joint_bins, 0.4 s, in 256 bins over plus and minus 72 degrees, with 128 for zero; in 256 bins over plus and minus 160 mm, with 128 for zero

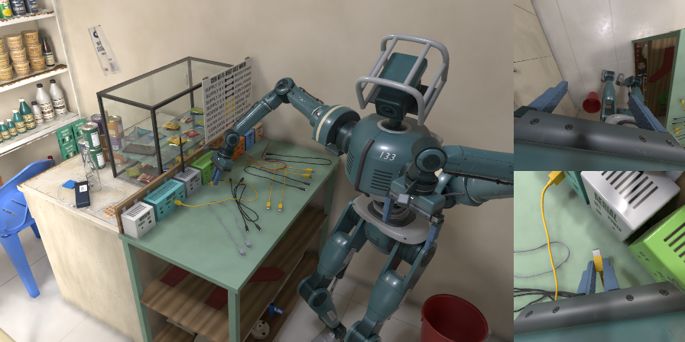R joints 42 103 -81 93 108 -28 -15, 334 -613 833, 42 -2 -91, -7 -100 0, 14. L joints -6 124 36 120 -47 95 -135, 307 281 1174, 0 0 -100, 0 -100 0, 110. Torso joints 390. Base. Camera 1037 672 1800, -50 -69 -53, -82 58 2

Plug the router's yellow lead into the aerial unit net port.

106 131 156 146 73 117 225 0 128 128 128 128 128 128 128 255 128 128 128 128
